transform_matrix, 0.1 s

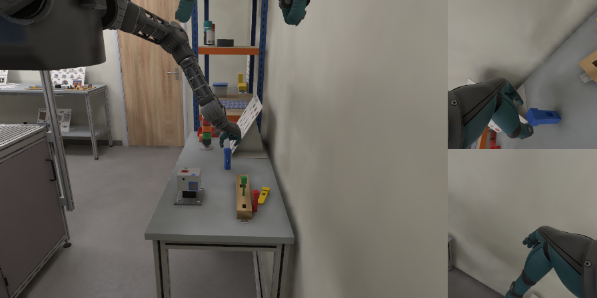R 438 -411 588, 0 0 -100, 100 0 0, 96, tips 15 -12 123, 21 106 124, 4 106 125, -13 107 122. L 429 490 123, -18 46 -87, -93 -36 0, 31, tips 15 -15 124, 15 -78 125, 6 -44 74, -10 -40 66. Base. Camera 432 -763 557, -2 94 -34, 100 3 1
right matrix: 0.000 1.000 0.000 0.438 1.000 0.000 0.000 -0.411 0.000 0.000 -1.000 0.588; gripper: 0.096; thumb: 0.015 -0.012 0.123; index: 0.021 0.106 0.124; middle: 0.004 0.106 0.125; ring: -0.013 0.107 0.122
left matrix: 0.310 -0.934 -0.178 0.429 -0.811 -0.358 0.463 0.490 -0.496 0.001 -0.868 0.123; gripper: 0.031; thumb: 0.015 -0.015 0.124; index: 0.015 -0.078 0.125; middle: 0.006 -0.044 0.074; ring: -0.010 -0.040 0.066
base: 0.000 0.000 0.000

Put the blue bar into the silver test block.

right matrix: 0.000 1.000 0.000 0.438 1.000 0.000 0.001 -0.411 0.001 0.000 -1.000 0.588
left matrix: 0.310 -0.934 -0.178 0.427 -0.811 -0.357 0.463 0.493 -0.496 0.001 -0.868 0.111; gripper: 0.022; thumb: 0.015 -0.021 0.124; index: 0.015 -0.073 0.125
